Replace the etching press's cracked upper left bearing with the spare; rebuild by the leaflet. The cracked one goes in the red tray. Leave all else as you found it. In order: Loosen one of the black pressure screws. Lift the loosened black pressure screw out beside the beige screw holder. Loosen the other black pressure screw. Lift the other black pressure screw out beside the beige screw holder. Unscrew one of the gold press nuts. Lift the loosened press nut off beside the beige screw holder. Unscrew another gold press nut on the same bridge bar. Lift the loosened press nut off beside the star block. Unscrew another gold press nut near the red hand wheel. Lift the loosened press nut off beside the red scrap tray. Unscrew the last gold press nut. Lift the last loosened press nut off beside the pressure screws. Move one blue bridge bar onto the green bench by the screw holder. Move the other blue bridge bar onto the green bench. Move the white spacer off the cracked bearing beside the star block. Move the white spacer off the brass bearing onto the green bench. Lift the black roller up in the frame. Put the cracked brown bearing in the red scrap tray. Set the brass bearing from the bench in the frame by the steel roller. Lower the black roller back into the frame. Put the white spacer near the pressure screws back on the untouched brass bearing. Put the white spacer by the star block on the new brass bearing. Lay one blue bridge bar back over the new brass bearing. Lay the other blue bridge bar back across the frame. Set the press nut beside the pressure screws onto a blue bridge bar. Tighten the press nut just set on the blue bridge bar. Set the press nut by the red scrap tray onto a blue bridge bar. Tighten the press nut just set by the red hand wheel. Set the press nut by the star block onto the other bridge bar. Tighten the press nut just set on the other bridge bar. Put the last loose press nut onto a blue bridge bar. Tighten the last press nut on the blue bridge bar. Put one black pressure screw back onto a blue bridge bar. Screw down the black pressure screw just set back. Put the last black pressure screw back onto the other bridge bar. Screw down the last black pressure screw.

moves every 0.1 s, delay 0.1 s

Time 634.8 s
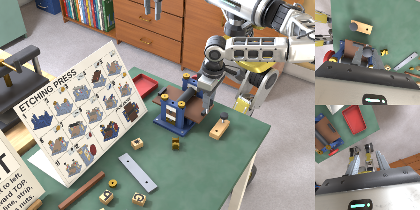C543 R495663552500600500434500575048e475616622 L545698464500600500430500429028e615633453

L517520495500558500500
L515519496500558500500e514511499
L512519497500558500500e510507500
L508519498500558500500
L505518498500554500500
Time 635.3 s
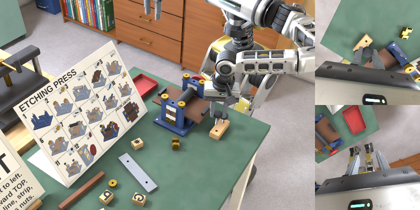C543 R495663552500600500434500575048e475616622 L552709462500600500404500529028e622639452

L502513499500534500500
L501507500500512500500
L500503500
hold
L500500500
